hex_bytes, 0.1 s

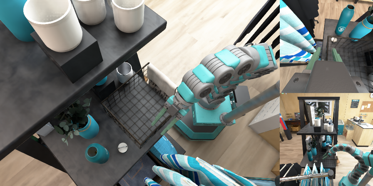R 89 715 156, -48 74 -47, -70 0 71, 40. Camera 916, 2 92 39, 100 -2 0

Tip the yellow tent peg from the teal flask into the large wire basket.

7D580F858800800800800
